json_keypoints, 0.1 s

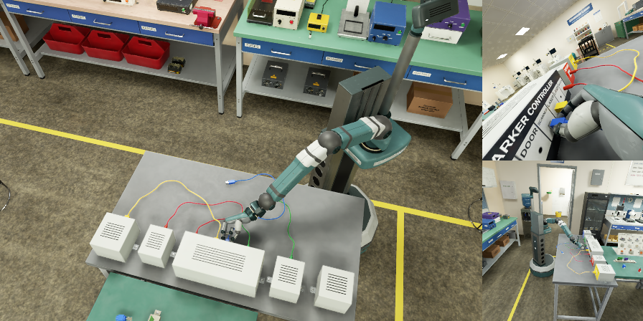R 137 -848 905, 63 -70 -34, -76 -65 -8, 2, tips 12 35 124, 16 59 126, 7 45 63. Base. Camera 775 -1163 2369, -53 31 -79, 51 86 0
{"arm": {"points": [61.2, -764.1, 946.0, 145.0, -840.9, 906.2, 128.6, -854.9, 904.5], "thumb": [11.9, 35.4, 124.0], "index": [15.9, 58.7, 125.7], "middle": [6.6, 45.4, 62.6]}, "base": [0.0, 0.0, 0.000]}

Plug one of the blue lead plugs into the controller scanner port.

{"arm": {"points": [68.0, -767.1, 946.8, 151.8, -843.8, 906.9, 136.8, -856.9, 905.4], "thumb": [21.1, 76.3, 102.1], "index": [24.7, 18.5, 100.6], "middle": [6.6, 45.4, 62.5]}, "base": [-0.1, 0.0, 0.000]}
